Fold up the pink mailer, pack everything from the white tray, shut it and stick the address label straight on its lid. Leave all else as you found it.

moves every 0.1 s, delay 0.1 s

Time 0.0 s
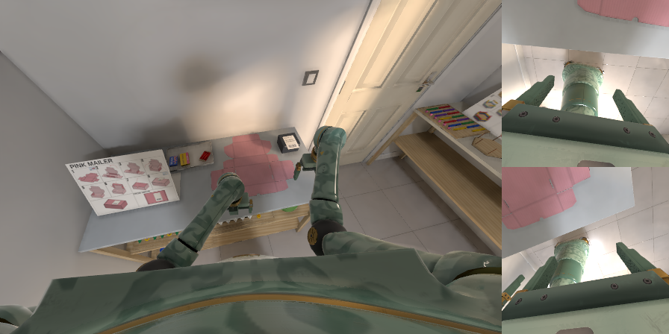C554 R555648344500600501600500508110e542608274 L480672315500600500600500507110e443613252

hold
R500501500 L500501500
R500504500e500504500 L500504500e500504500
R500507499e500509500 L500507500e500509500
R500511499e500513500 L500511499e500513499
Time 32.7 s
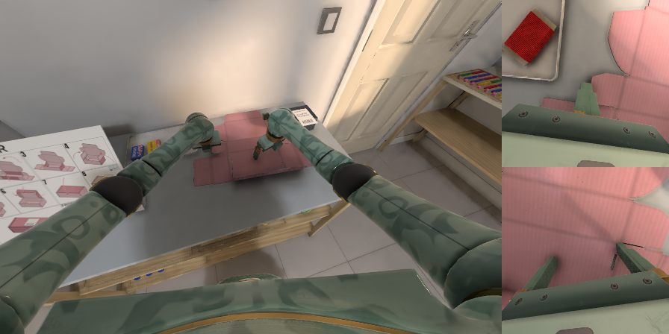C554 R511644375484596522580499560110e555585300 L450641377490591540598501522000e424584290

L509488503
L500496501
L491507499
L490516499
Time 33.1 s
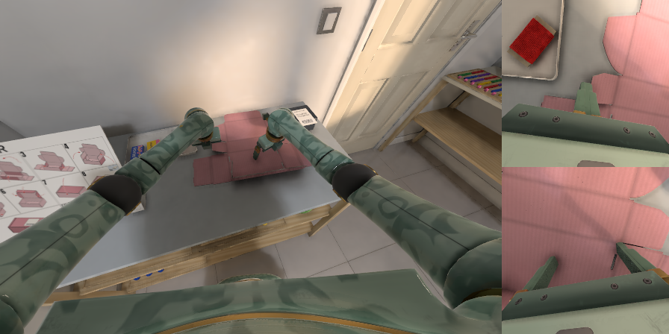C554 R511644375484596522580499560110e555585300 L450638377491591540598501521000e423584290

L494519499
L498514500
hold
L504500502
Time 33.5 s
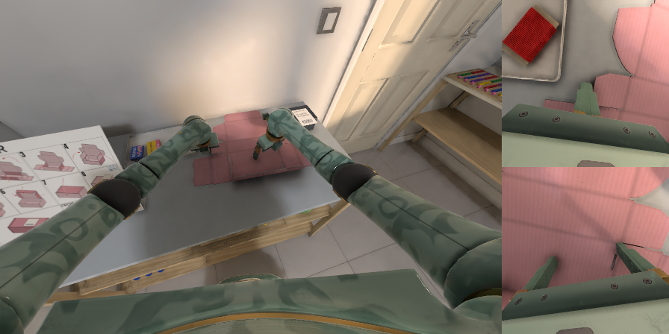C554 R511644375484596522580499560110e555585300 L448645376491591540598500521000e423585289

L508499502500501499500
L508494502501501497500
L507488502501501494500e491498500
L511484503501502492500
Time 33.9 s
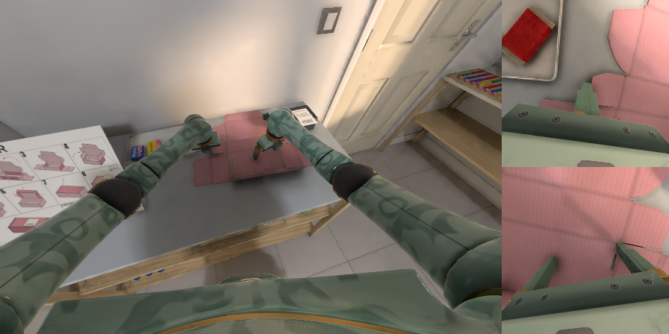C554 R511644375484596522580499560110e555585300 L450642377494591541598497520000e423585289

L515482504501502493500
L522483506501501495500
L527487507
L532494507
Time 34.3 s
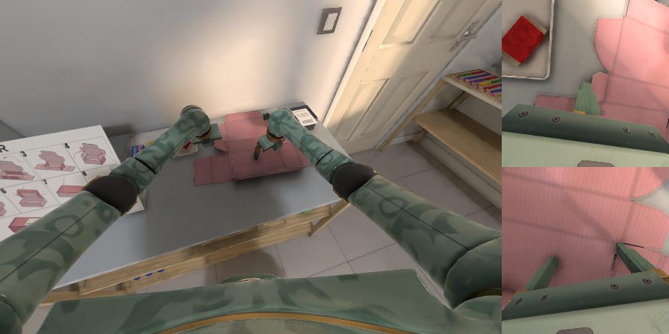C554 R512644375484596522580499560110e555585300 L455634378502591542598489519000e422583290

L531498508500501498500
L529500507501502494500
L528504507502502490500
L526510506502502489500
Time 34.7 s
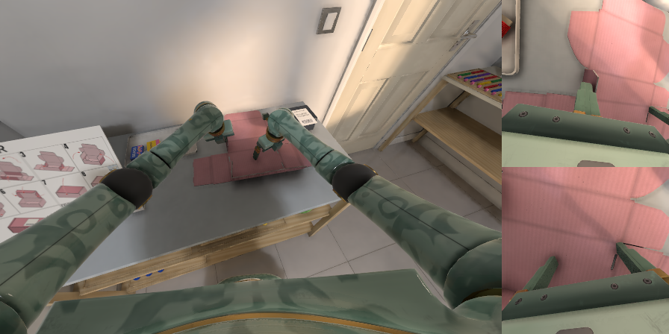C554 R511644375484596522580499560110e555585300 L469633381508590543597483517000e430581293

L524515505502503489500
L518520504501502491500
L513521503501501494500
L507514502501501497500
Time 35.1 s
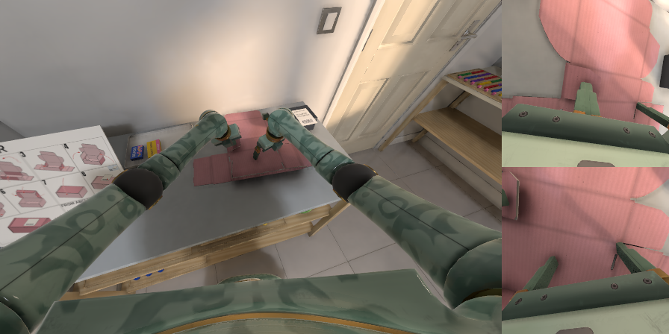C554 R511644375484596522580499560110e555585300 L478640383522587544594469514000e436581293

hold
hold
hold
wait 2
L501502501
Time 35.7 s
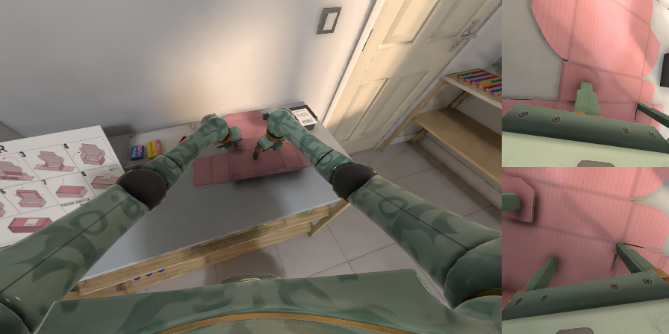C554 R511644375484596522580499560110e555585300 L479642383524586545594467513000e438582293

hold
hold
L500494487
L498486472499500501516
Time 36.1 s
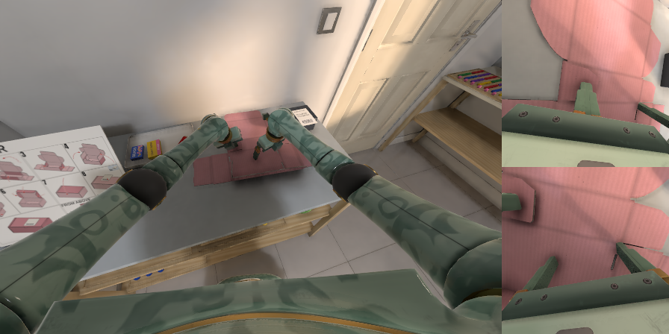C554 R511644375484596522580499560110e555585300 L479642383524586545594467513000e438581293

L493482469499499506500e471516485
L492480475499497512540e483506493
L490481479500496517532
L488484482500495519540
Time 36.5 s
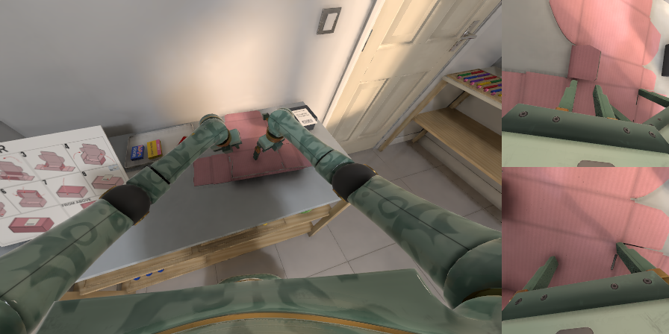C554 R511644375484596522580499560110e555585300 L477634371515588545596476515040e427589287

L489491483502496516537
L492500482503497511530
L497512477502498506500
L501522473501499503500
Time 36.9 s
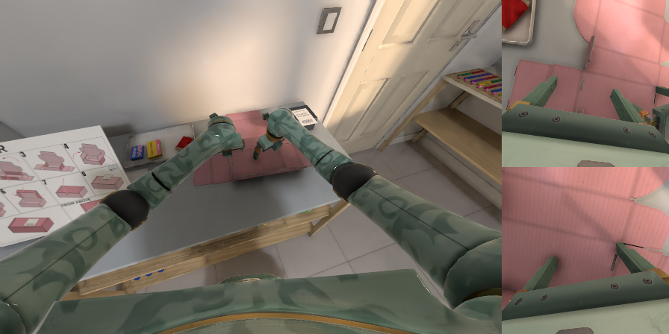C554 R511644375484596522580499560110e555585300 L473630362493587549598497520108e426591284

L502528483
L501527497e500503496
L499518505e501498503
L498508509
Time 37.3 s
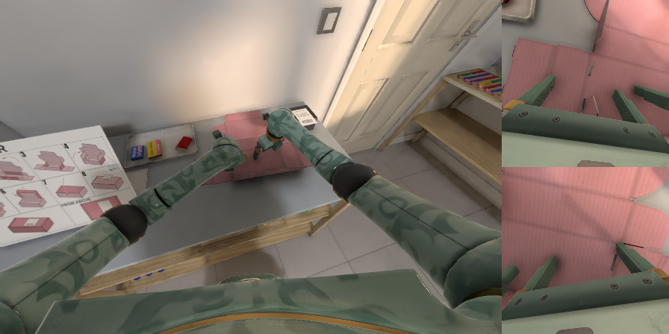C554 R511644375484596522580499560110e555585300 L473641355490586550598499521108e425596279

L498505509
L498505509
L498506509
R504511495498500499478 L498506508
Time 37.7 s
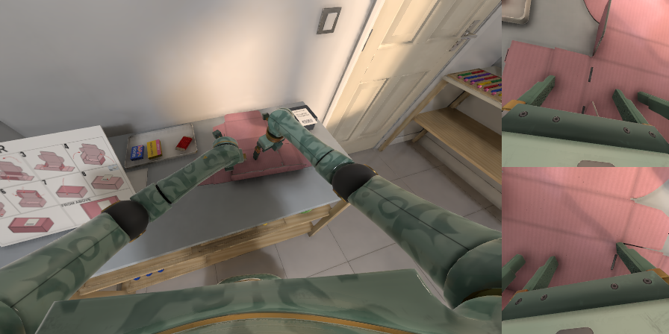C554 R511644375484596522580499560110e555585300 L472643358490587549598499521108e425595281

R514497489499507500500 L499507505500500501500
R526481483500515500467 L500509501
R530464484502519501500 L500510499
R530461483502519501478 L500513498
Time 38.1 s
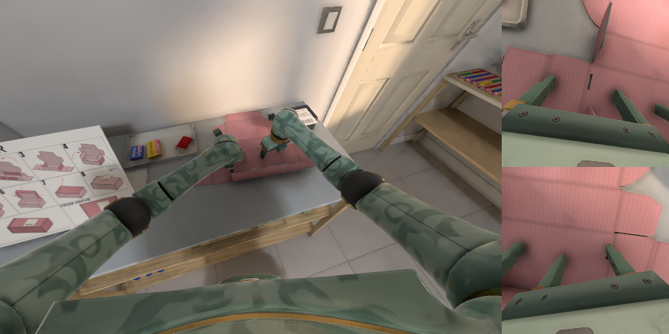C554 R517640370487596524586500551066e562589296 L472644360489587548598500521108e427594282

R530464482501518501500
R530469480501516501482 L500513498
R531480472500511500500
R531492464499505500483
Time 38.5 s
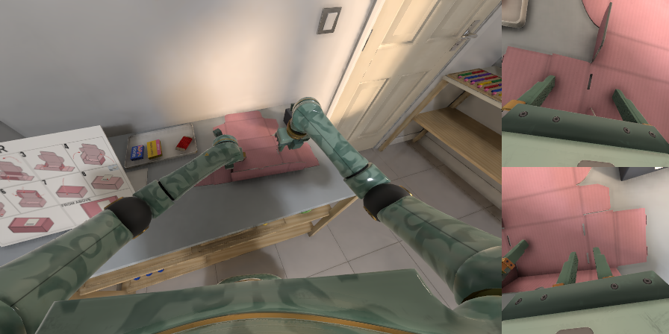C554 R530624362492595530597500526026e576593290 L472644361489587548598500521108e427594282

R531499461499502500500
R529503461499501499492
R523513468
R514525478
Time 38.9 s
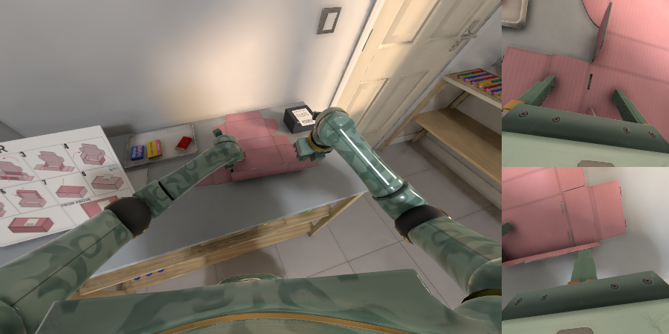C554 R543622345493595531598500521000e592595278 L472644361489587548598500521108e427594282

R505532491
R499533502
R495522515
R494510527
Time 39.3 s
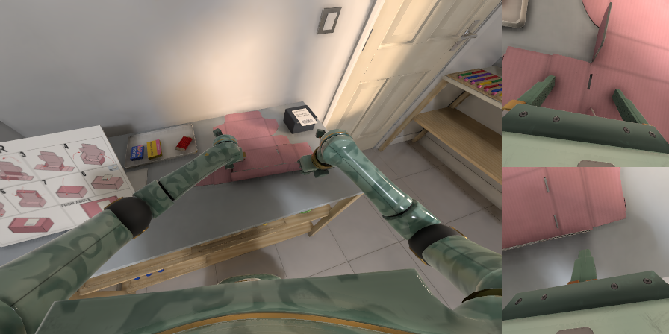C554 R546635340494595530598500521000e594599269 L472644361489587548598500521108e427594282

R493502532500500502500
R491499532500499504500
R486498529499499505500
R479498525499500505500
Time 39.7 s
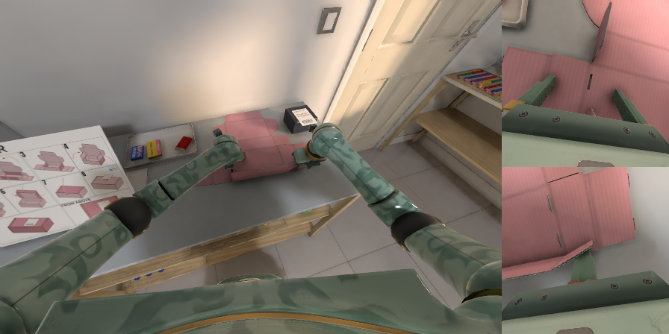C554 R543637353491595529598503522000e587598277 L472644361489587548598500521108e427594282

R473498517498500503500
R470499509497500500500
R469499501494500496500
R471500493492500492500
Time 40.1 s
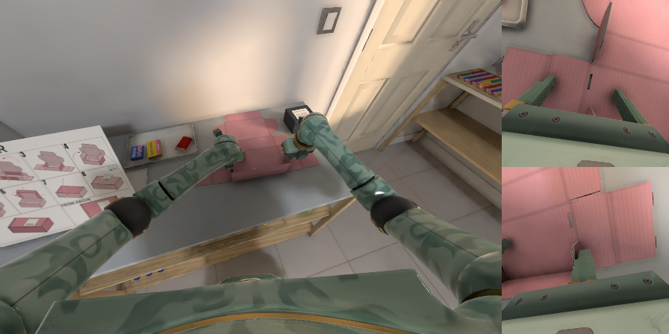C554 R532637360487596525597508522000e577596286 L472644361489587548598500521108e427594282

R475501484493500493500
R480501479495500496500
R489502485
R497501495499500499500
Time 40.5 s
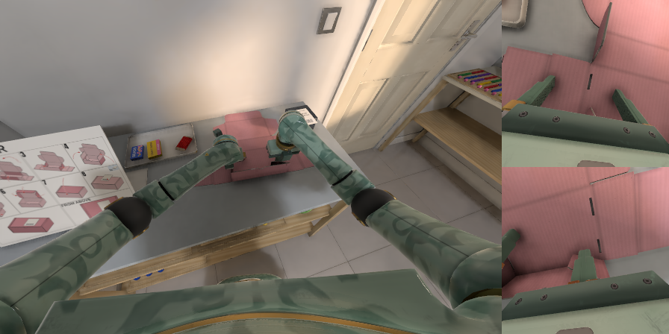C554 R521636354496599516598501521000e567596289 L472644361489587548598500521108e427594282

R500501500
hold
hold
hold
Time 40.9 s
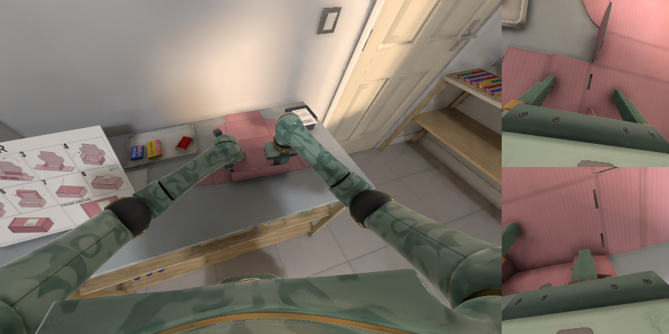C554 R520637352497599515598500521000e567597289 L472644361489587548598500521108e427594282

R500501502
hold
hold
hold
R500488512500501500500
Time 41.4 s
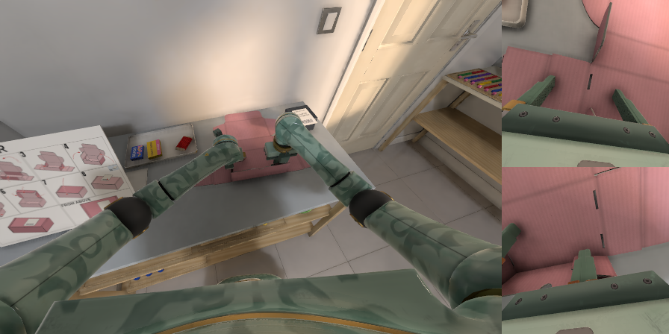C554 R520637352497599515598500521000e567596289 L472644361489587548598500521108e427594282

R502475523
R509470528
R517472531501500500523
R520487538505500503500
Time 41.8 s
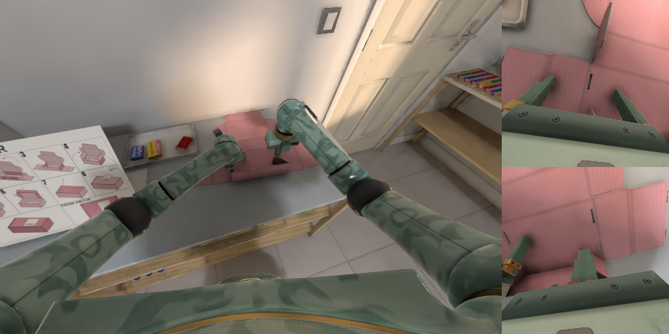C554 R522628360497599515598500520000e565591295 L472644361489587548598500521108e427594282

R519505544509500505540
R518515548511500506524
R517520548512500506522
R515523543512500505500
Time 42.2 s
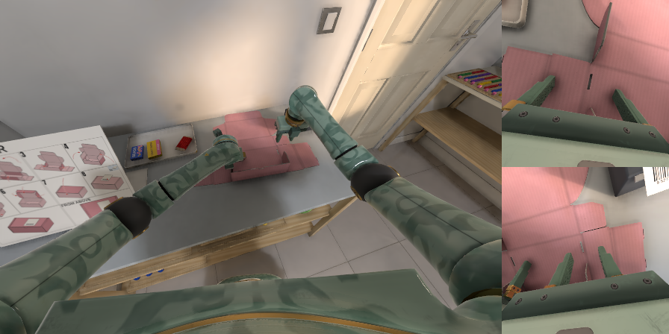C554 R530627379490596525598504521047e566584300 L472644361489587548598500521108e427594282

R512525536510500504500
R505526521507500503500
R500525508
R498518502
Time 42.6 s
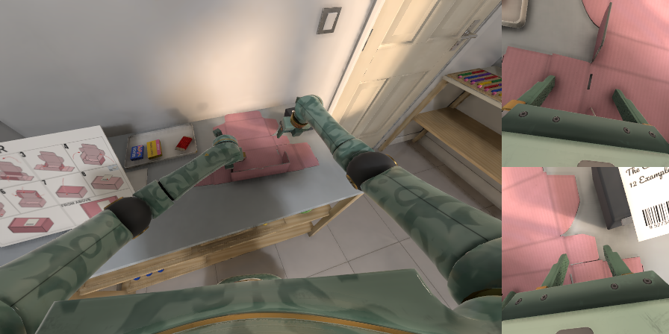C554 R535637393484591537597508522065e562579303 L472644361489587548598500521108e427594282

R497511500
R498509500
R498507500
R495504500
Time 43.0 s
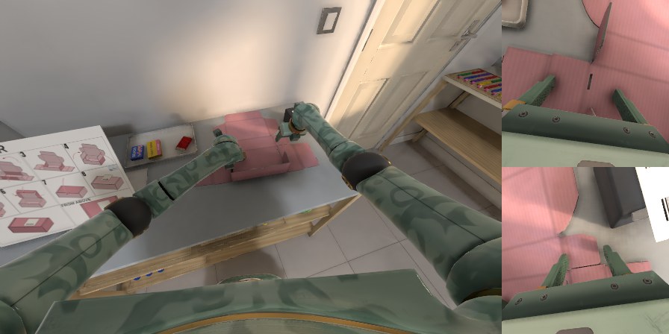C554 R534643394484591538597508522065e559580304 L472644361489587548598500521108e427594282

R493503499
R490503499
R489503499
hold
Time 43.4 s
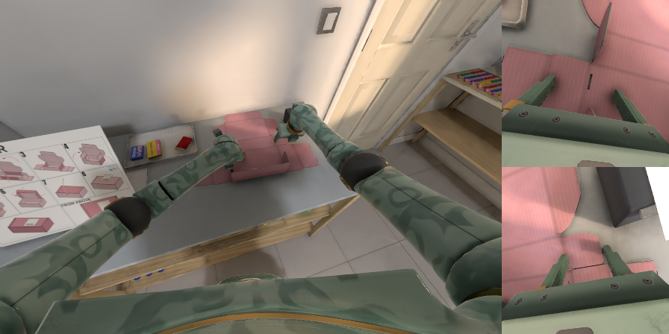C554 R532643394485591539597507521066e558580304 L472644361489587549598500521108e427594282

R493502499
R493498499
R493494499
R492490499
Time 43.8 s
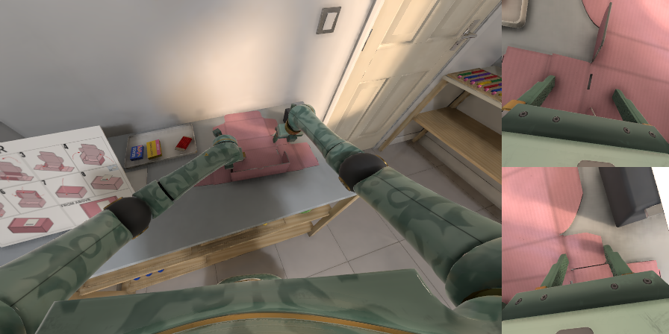C554 R531643393486591539598506521067e558580303 L471644360489587548598500521108e427594282

R490488499
R488488499
R489489499
R497497500
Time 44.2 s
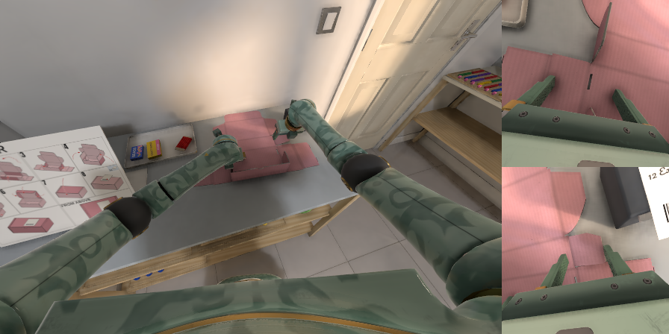C554 R530638393486591539598506521067e559581303 L471644361489587548598500521108e426594282

R507508502
R509517503
R506519502
R502513501
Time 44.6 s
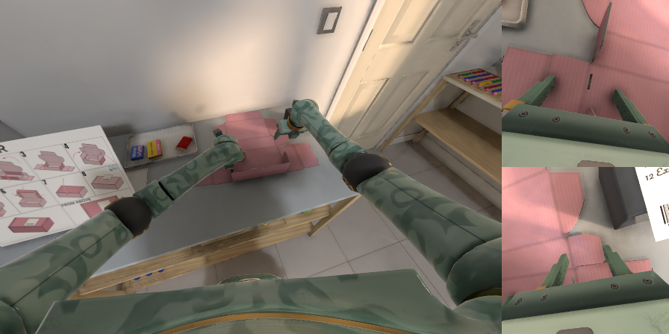C554 R532640393484591538597508522065e560580303 L472644361489587548598500521108e427594282

R499505500
R495501500
R493500499
R493495500499500501500
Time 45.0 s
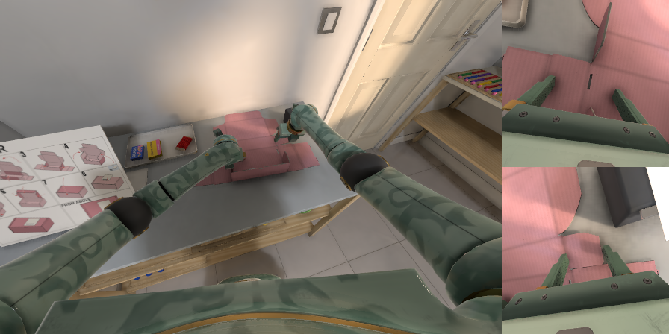C554 R532643393484591538597508522065e558580303 L472644361489587549598500521108e427594282

R493490499499499502500
R489485499499499503500
R486484498
R480484497
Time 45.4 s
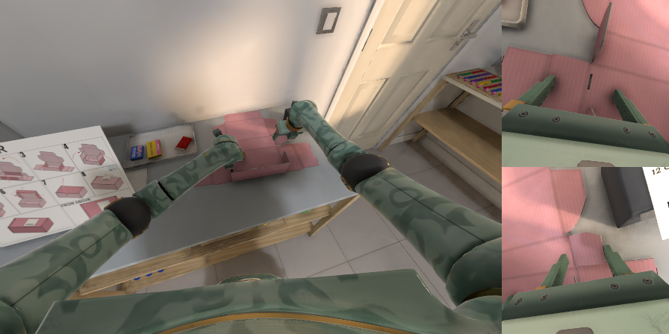C554 R530639393483591538597509522067e559580303 L471644361489587548598500521108e427594282

R475487496500499502500
R472491496
R472495496499499502500
R473498495498499505500
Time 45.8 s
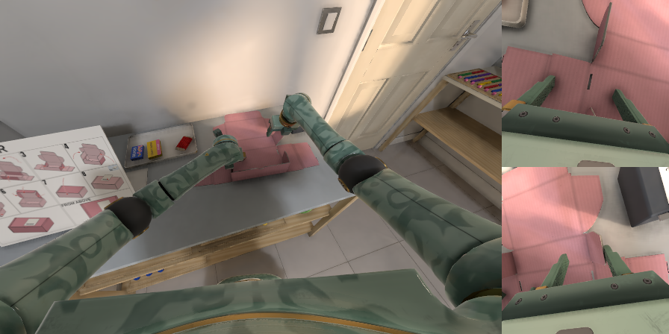C554 R521632391482591538597510522065e557581303 L472644361489587549598500521108e427594282

R473501494498498509485
R477508495497497512500
R482515496497497513486
R489520498497498510500
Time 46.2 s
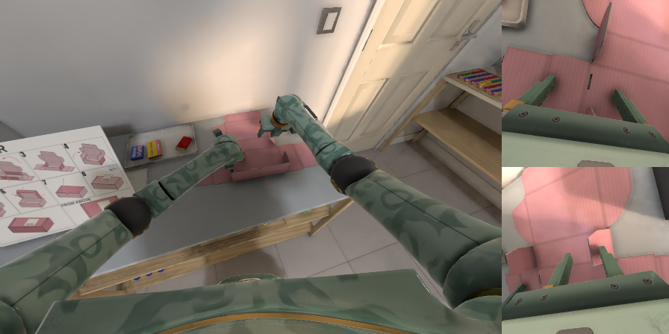C554 R509633388470589534594522524050e553582302 L472644361489587549598500521108e427594282

R494522499498499506500
R498514500
R501506501500500501500
hold
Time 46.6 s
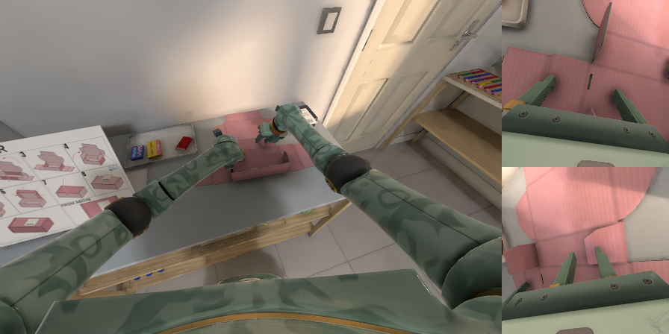C554 R506640388460586531591533525036e550581303 L472644361489587549598500521108e427594282

R501503501
R501501501500500499516
R503494502500501497500
R505485504501501494528
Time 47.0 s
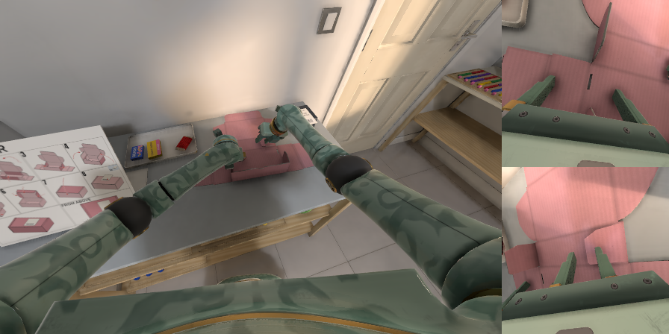C554 R506640388460586531591533526038e550581303 L472644361489587549598500521108e427594282

R505481505502501494500
R507482505502502493500
R513489507502502492500
R519497511502502491496
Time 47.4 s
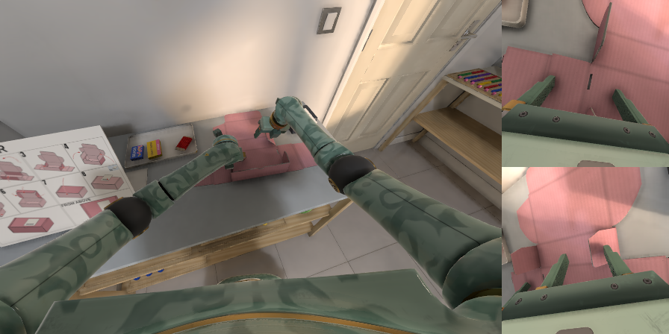C554 R509632389469589534594523524066e552581303 L472644361489587549598500521108e427594282

R522502513502502490500
R521503514504502490496
R519504514506502491500
R517505513506502492496
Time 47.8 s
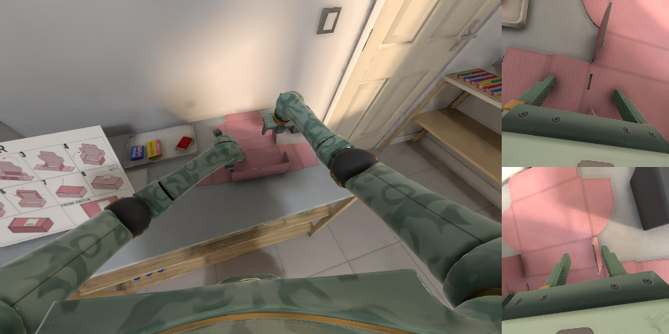C554 R518632394483590539597509522058e552578305 L472644361489587549598500521108e427594282

R510504509
R503502504501501498496
hold
R500501501500500500496
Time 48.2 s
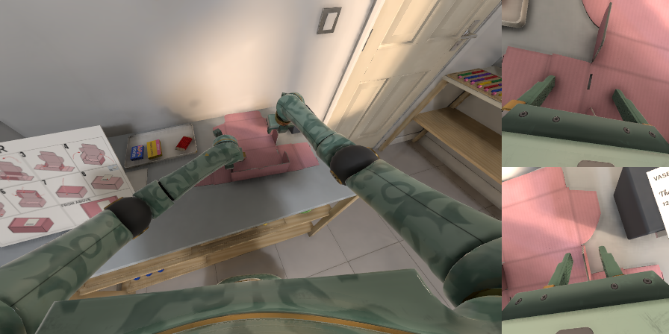C554 R522633398491589545598500520050e552576306 L472644361489587549598500521108e427594282

hold
R500501501500500500496
hold
R500501500500500500496
